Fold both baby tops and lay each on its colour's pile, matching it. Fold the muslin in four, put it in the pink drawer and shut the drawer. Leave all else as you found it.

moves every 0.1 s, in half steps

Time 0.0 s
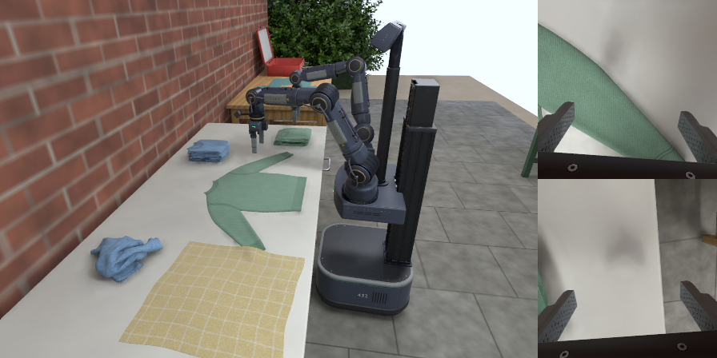C527 R533652727500600500522500597110e607578705 L483649617500600500522500597110e550584575

R502498499 L502498499
E509497
E533490
E566480
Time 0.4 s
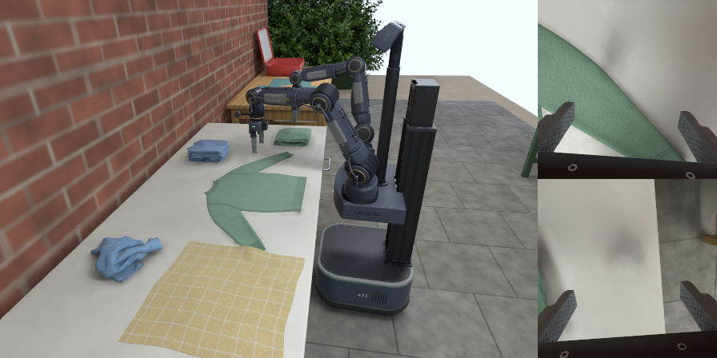C527 R533652728500600500522500597110e607578705 L483649617500600500522500597110e550584575

E600470
E625462
E638458
E634459
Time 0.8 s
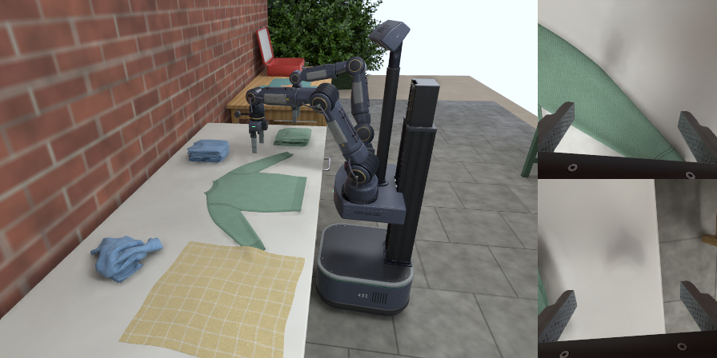C527 R533652728500600500522500597110e607578705 L483649617500600500522500597110e550584575

E615465
E584474
hold
hold
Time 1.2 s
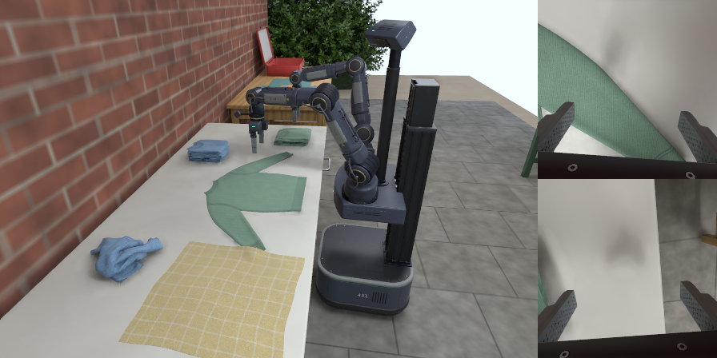C527 R533652727500600500522500597110e607578705 L483649617500600500522500597110e550584575

hold
hold
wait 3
R501496498 L501498498
R501488498e498490499 L501490498e500490500
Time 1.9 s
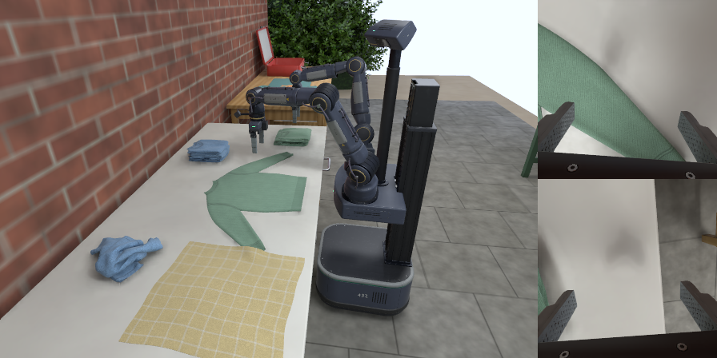C527 R533652727500600500522500597110e607578705 L483649617500600500522500597110e550584575

R501476498e498476499 L501476498e500478500
R503464499e499464502 L503462499e500464500
R503454499e499460502 L503454499e499460502
R503446499e500458500 L503446499e499458502
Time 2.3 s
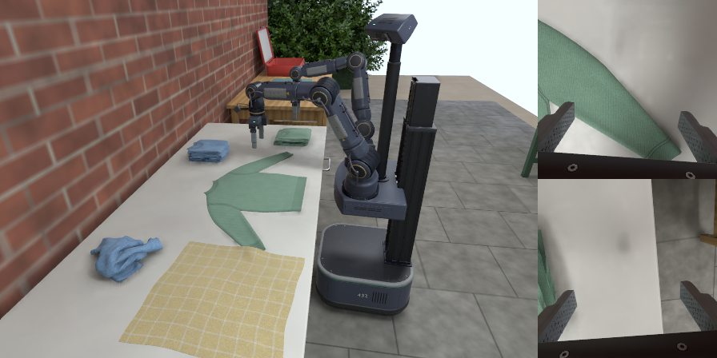C527 R534645727500600500522500597110e607572705 L483642617500600500522500597110e550577575

R501446498e498458499 L501446498e499458502
R501456498e497458501 L501456498e497460501
R500460500e497458501 L500460500e497458501
R502456501e497458501 L502456501e497458501
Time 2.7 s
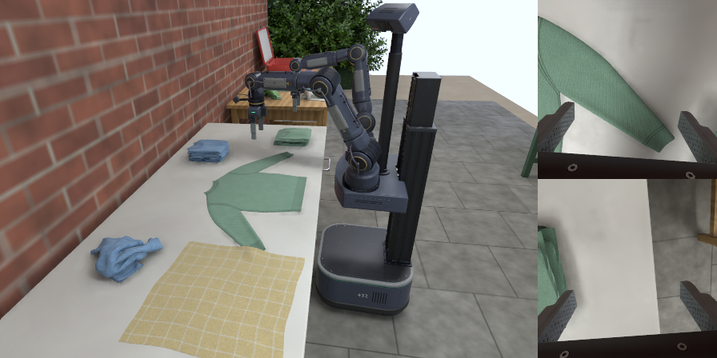C527 R533636727500600500522500597110e607562705 L483633617500600500522500597110e550568575

R503456499e498458499 L503456499e500458500
R501456498e498458499 L501456498e500458500
R501460498e497460501 L501460498e499460502
R501458498e497460501 L503458499e499460502
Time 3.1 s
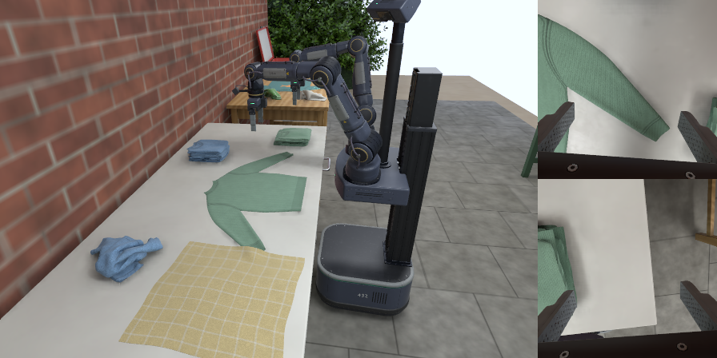C527 R533627727500600500522500597110e607553705 L483623617500600500522500597110e550559576

R503458499e500460500 L503460499e500460500
R503458499e498458499 L503458499e498458499
R503460499e497458501 L501460498e497458501
R501468498e497458501 L501466498e497460501
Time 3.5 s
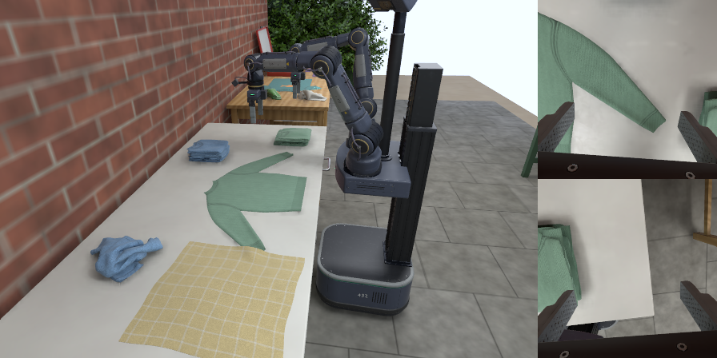C527 R534618728500600500523500597110e607545705 L483615617500600500523500597110e550550575

R501478498e497468501 L501478498e497470501
hold
hold
L503498499
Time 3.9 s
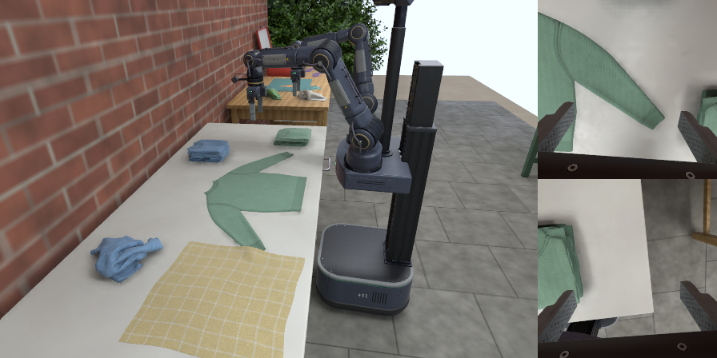C527 R533615727500600500522500597110e607541705 L483612617500600500522500597110e549546575

L503496499
hold
B500501500
B500506500
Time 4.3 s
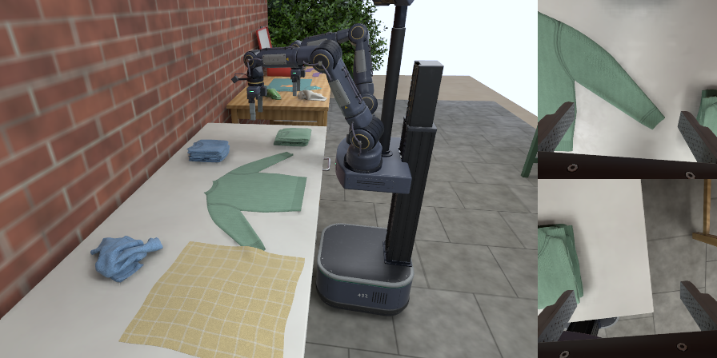C527 R533615727500600500522500597110e607541705 L483611617500600500522500597110e550546575

B500515501
B500526502
B500536503
B500544503
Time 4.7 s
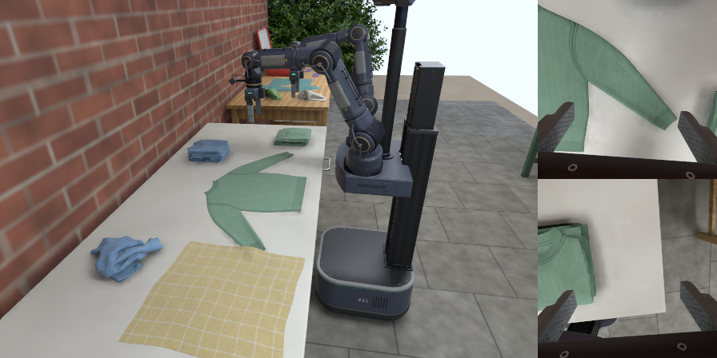C527 R531615717500600500522500598110e604541695 L481611606500600500522500598110e548546565

B500552504
B500556504
B500563504
B499566505
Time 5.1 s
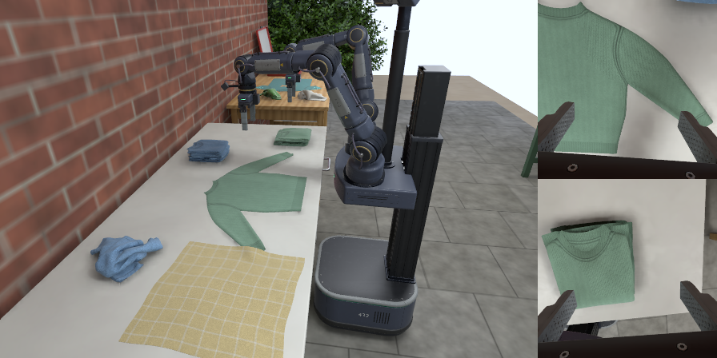C527 R524615693500600500521500598110e598541672 L476611582500600500521500598110e543546541

B499571505
B500571505
B500569505
B500568505
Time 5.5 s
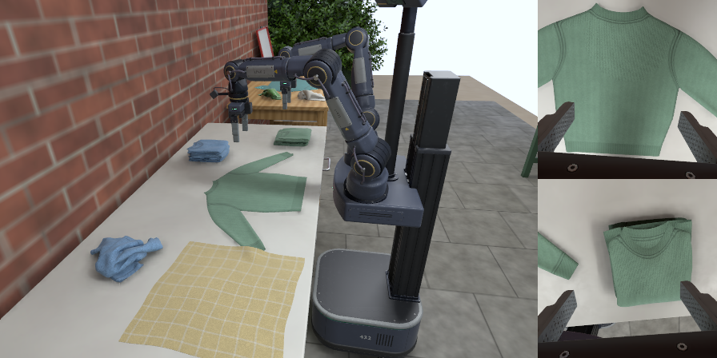C527 R518615666500600500519500598110e591541642 L471611554500600500519500598110e538546511

B499563505
R504498502 B500560504
B500555504
B500545504
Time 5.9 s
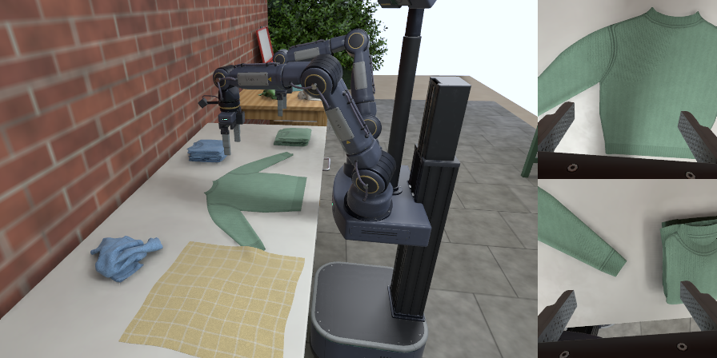C527 R511614635500600500518500598110e585541617 L465611523500600500518500598110e533546485

B500537503
B500528502
B500519501
B500509501
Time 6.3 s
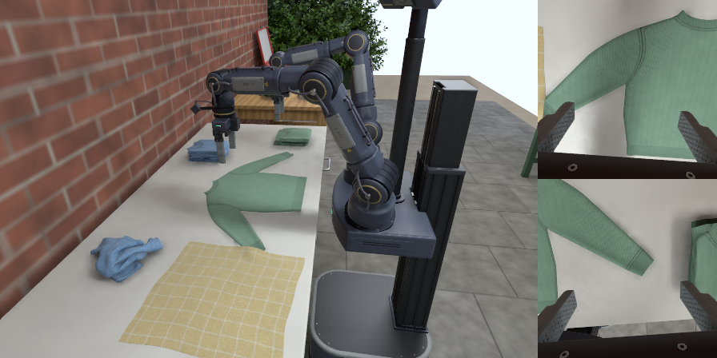C527 R508614622500600500517500598110e582541604 L463611509500600500517500598110e532546472

hold
hold
hold
hold
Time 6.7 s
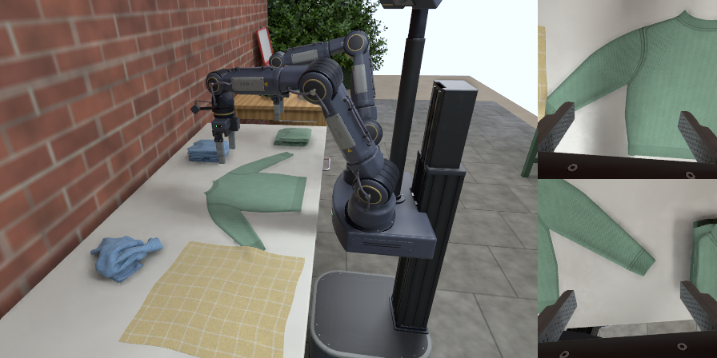C527 R507615622500600500517500598110e582541603 L463611509500600500517500598110e531546471

hold
E487504
E460513
E425524
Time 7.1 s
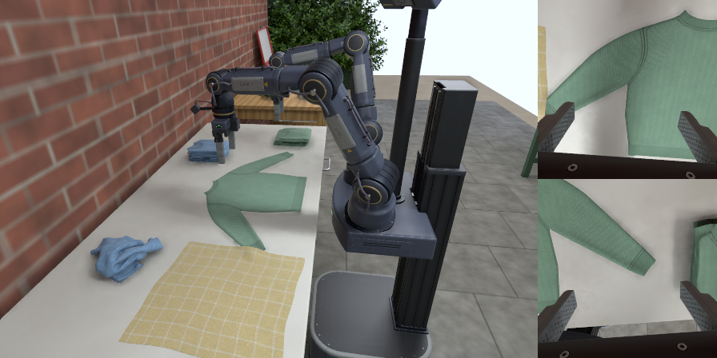C527 R507615622500600500517500598110e582541603 L463611509500600500517500598110e531546471

E397534
E383538
E387537
E410529
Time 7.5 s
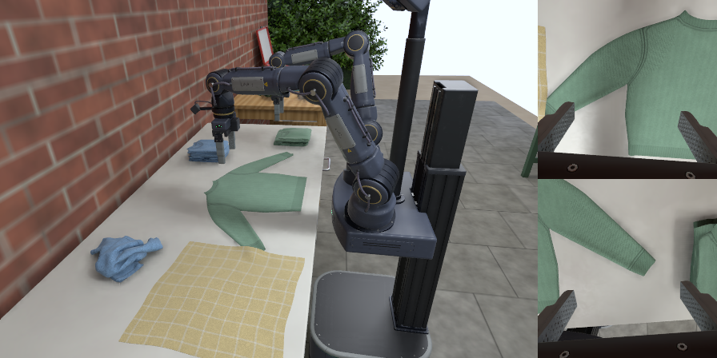C527 R507615622500600500517500598110e582541603 L463611509500600500517500598110e531546471

E445518
hold
hold
hold
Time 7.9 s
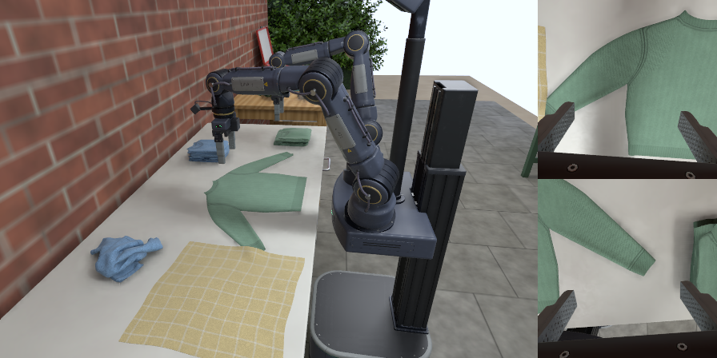C527 R507615622500600500517500598110e582541603 L463611509500600500517500598110e531546471

hold
hold
hold
R504508501500504500460 L506510487500496500460
R507520503500510500460 L512522475500490500460
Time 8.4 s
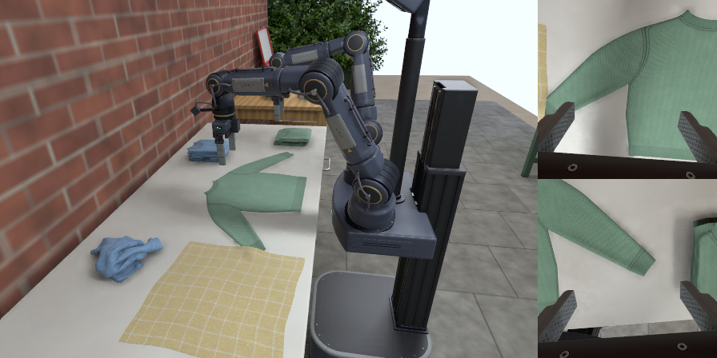C527 R508615622500600500518500598110e582541603 L463612508500600500516500599110e532546471

R509534504500516500460 L515536461500484500460
R511540506500520500500 L518544452500480500500
R512544508500522502460 L519548450500478500460
R512544510500522502460 L519548450500478500460
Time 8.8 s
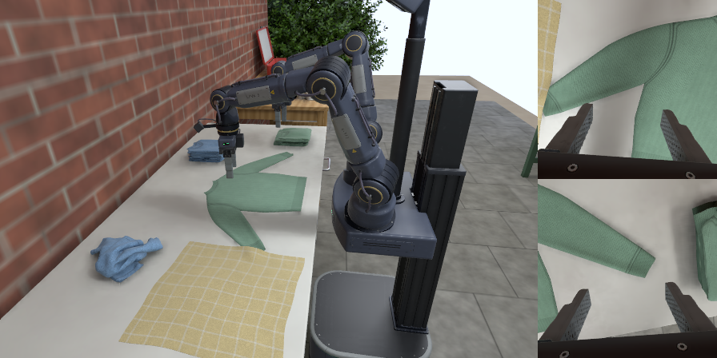C527 R510625624500600500534500594072e581541604 L467623498500600500501500600064e535544466

R512542508500522500461 L519546450500478500464
R512544508500522500500 L519546448500478502500
R512546508500522500500 L519548448500478502500
R512544508500520500500 L519548450500478500500
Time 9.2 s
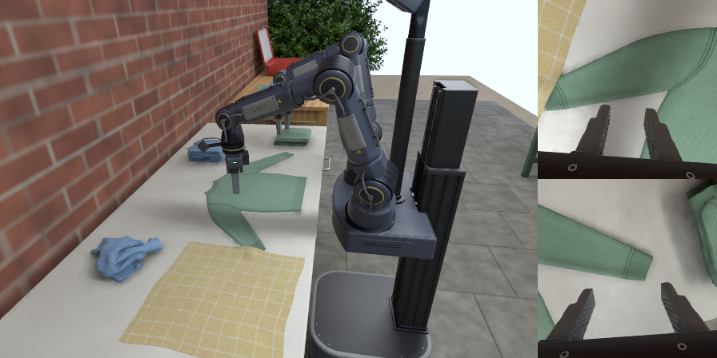C527 R512634626500600500547500588070e579542605 L470632488500600500486500599035e538543461

R510544508502522500500 L521550449500478500500
R510542508502522502500 L519546450500480500500
R512544508500522502500 L521548447500478500500
R512546510500522500500 L519548450500478500500
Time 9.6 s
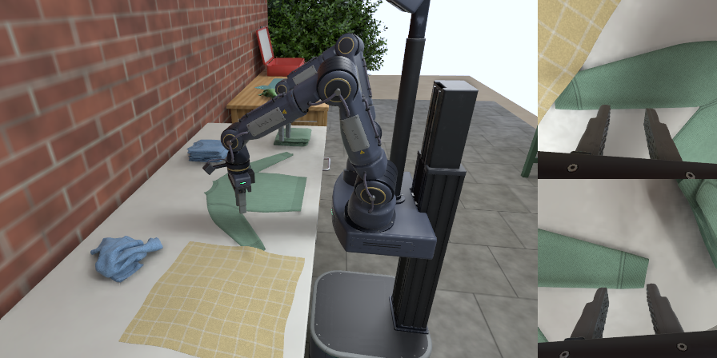C527 R514645628500600500562500578040e576543606 L475644476500600500469500595035e539544458

R512544510500520500500 L520548452500480500500
R512544508500520500500 L519548450500480500500
R509538506500520502500 L518542454500480500500
R509534506500518500500 L515536461500482500500
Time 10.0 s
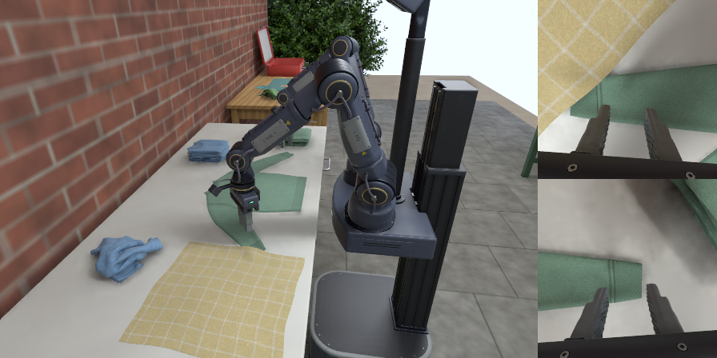C527 R516654630500600500573500568040e572544607 L478654466500600500455500589035e538545456

R507524505500512500500 L511526472500488500500
R505516503500508500500 L509518480500492500500
R504508501 L506508489
L503502495
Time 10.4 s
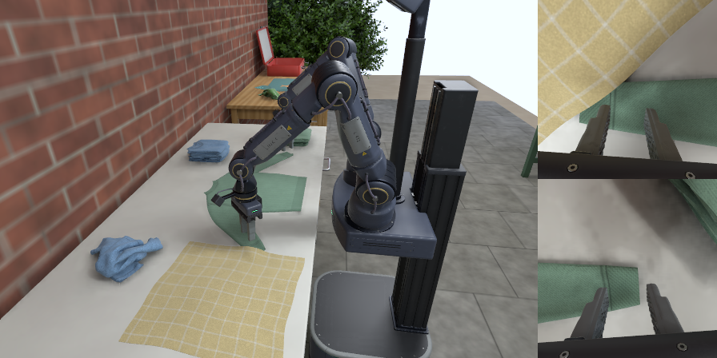C527 R516657631500600500577500564040e569545608 L480657463500600500450500587035e537545455

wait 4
R502496500 L502498500
hold
hold
hold
R502500498 L502500500
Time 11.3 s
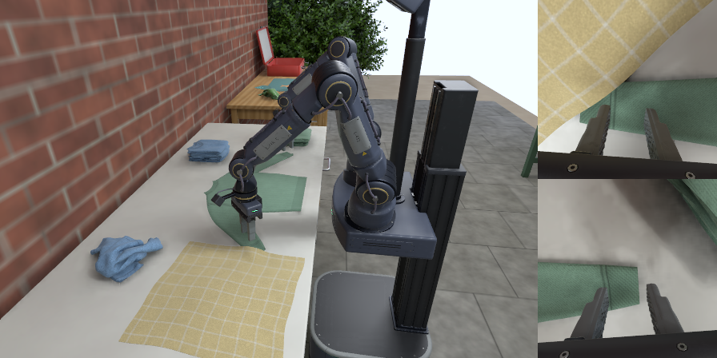C527 R517657631500600500576500564040e570545608 L480657463500600500450500587035e537545455

R502502498 L502502500
R502504500 L502504500
R502506500 L502504500
R502504500 L502502500
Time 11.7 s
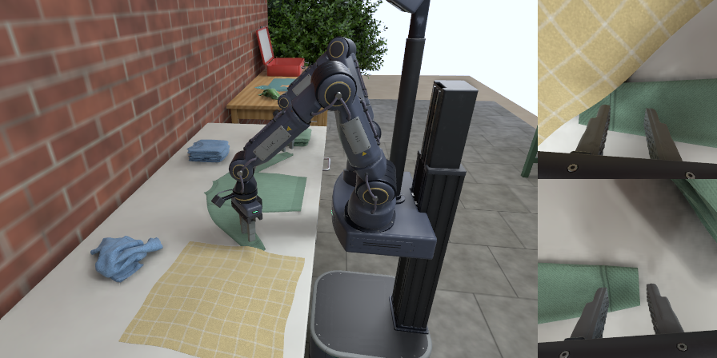C527 R517658631500600500576500565040e569546608 L480658463500600500450500587035e537546455

hold
hold
R502500500 L502500500
R502506500 L502506500
R502512500 L502512500
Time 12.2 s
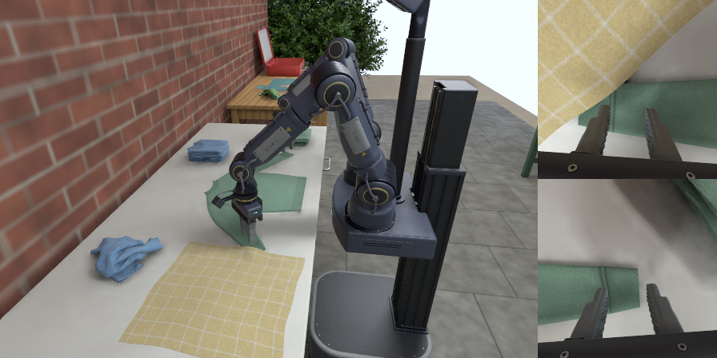C527 R517659631500600500576500564040e569546608 L480659463500600500450500587035e536546456

R502516500 L502516500
R502516500 L502516500
R502510500 L502510500
R502504500 L500504500
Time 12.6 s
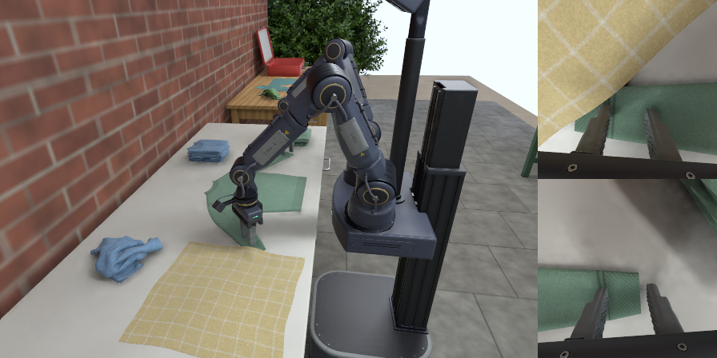C527 R517662631500600500576500564040e566547609 L480662463500600500450500587035e534547456

R502504500 L500504500
R500504500 L500504500
R500504500 L502504500
R502504500 L502504498
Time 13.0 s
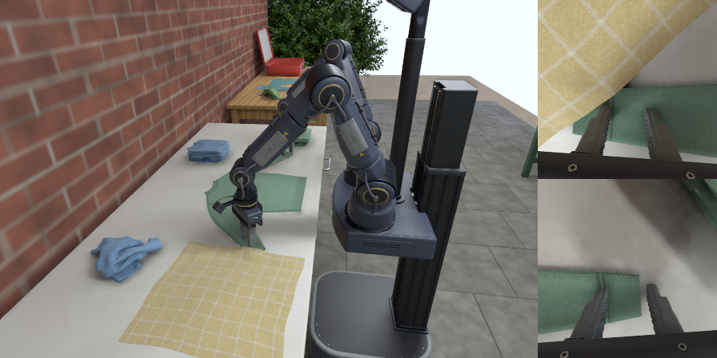C527 R516663631500600500576500564040e566547609 L480663463500600500450500587035e533547456

R502504498 L502504498
R502504498 L502502500
R502506500 L502504500
hold
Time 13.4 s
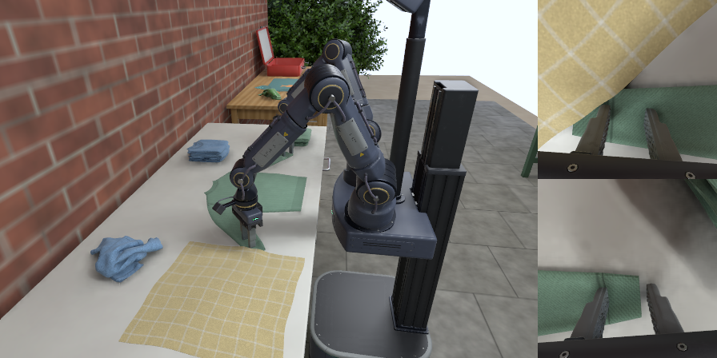C527 R517664631500600500576500564040e565547609 L480664463500600500450500587035e533547456

hold
hold
R502504500
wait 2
R502502498502500500492 L502502500500498500492
L502504502
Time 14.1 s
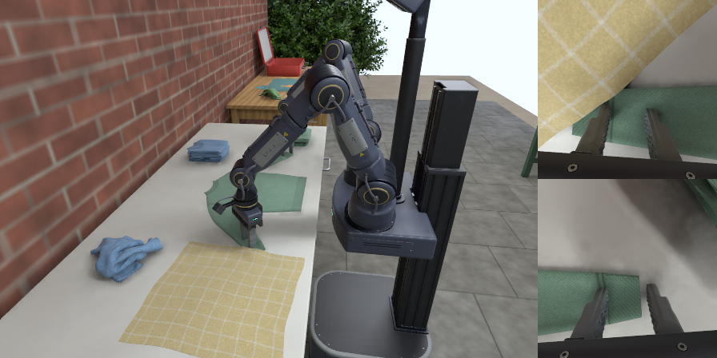C527 R516664631500600500576500564040e565547609 L480664463500600500450500586035e533547456

R499504496 L501504504
R495504493 L497502507
R492504491500500498492 L496502509
R492504491 L496504509
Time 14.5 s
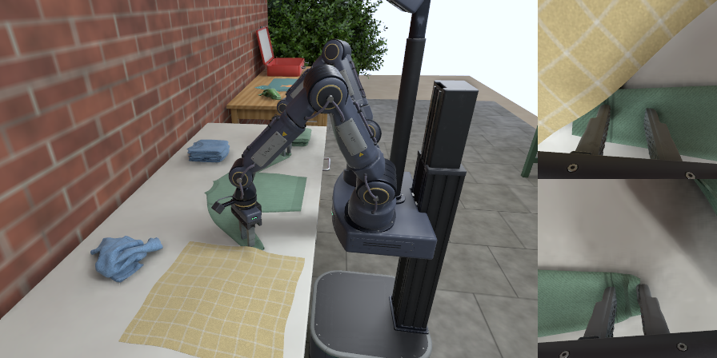C527 R515664629500600500577500564023e564548609 L479664464500600500450500586035e532548457

R495504493500500500492 L498502509
R495502493 L498502509
R497504494500500500494 L499504506500500500492
L501504506
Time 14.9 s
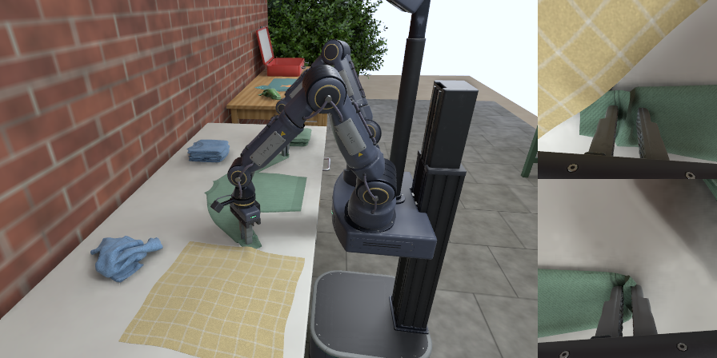C527 R514664628500600500577500564009e564548609 L478664465500600500450500586020e531548458

R499502496500500500497 L503502504500502500492
hold
R502504498500500500497 L502504500500500500495
hold
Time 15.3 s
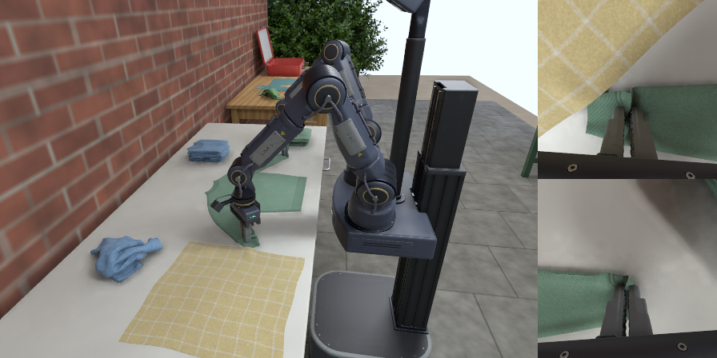C527 R514664628499600500577500564003e564548609 L478664466500600500450500587006e531548458

L502504500500500500497
hold
hold
hold
R496492489500498498500
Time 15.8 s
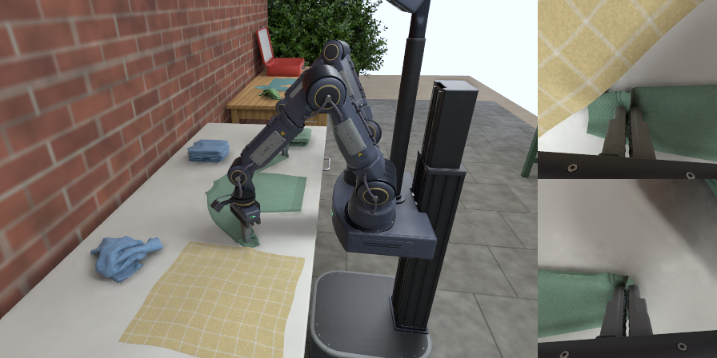C527 R514664628500600500577500564003e564548609 L478664466500600500450500587003e531548458

R492480477500494498500
R484464466500490500500
R480452459500490502500
R480448455500488500500
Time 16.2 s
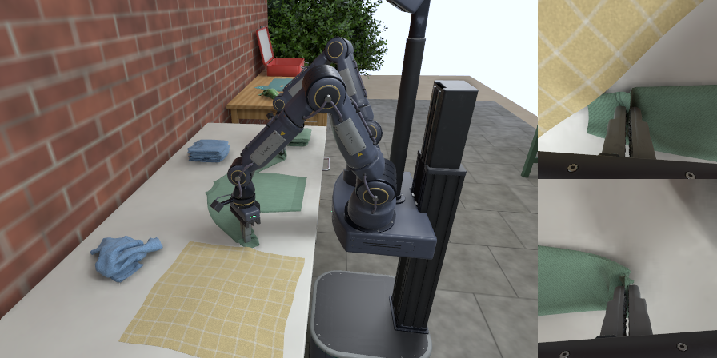C527 R510656621500600500572500569003e566546606 L478664466500600500450500587003e531548458

R479450453500488500500
R479454453500488500500
R477452453500488500500
R477454453500488500500
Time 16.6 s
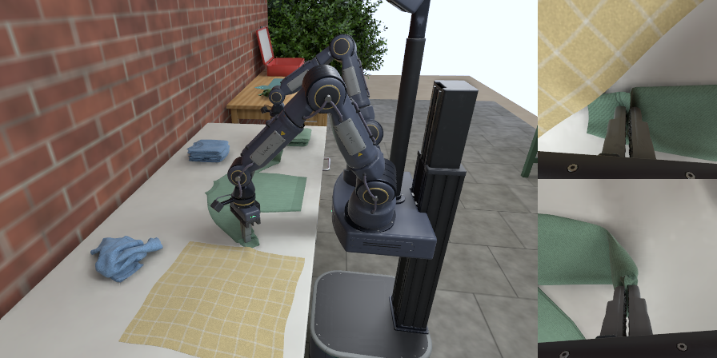C527 R505646611500600500566500576003e569543603 L478664466500600500450500587003e531548458

R477456451500488500500
R476458449500486500500
R474460448500486500500
R474464446500486500500
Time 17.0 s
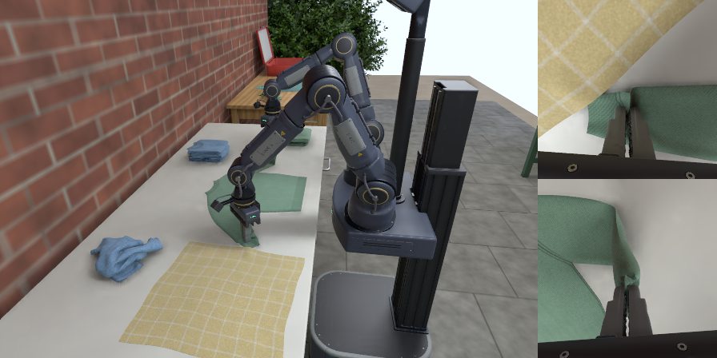C527 R500638601500600500559500581003e569542600 L478664466500600500450500587003e531548458

R474468446500486500500
R473472442500484500500
R473478442500484500500
R470484438498484500500
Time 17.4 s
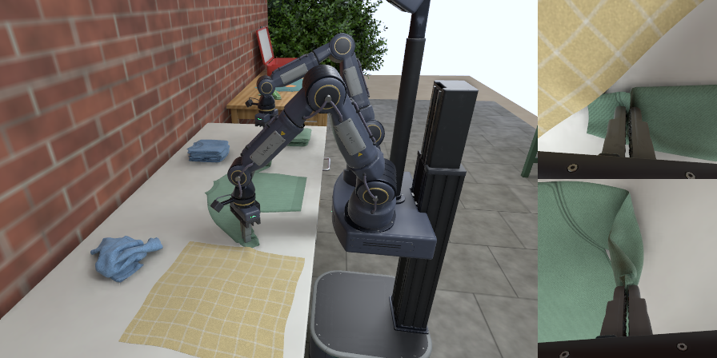C527 R494632588500600501548499588003e566542597 L478664466500600500450500587003e531548458

R470490438498484500500
R472498438500484500500
R473506440500484500500
R470514438500484500500
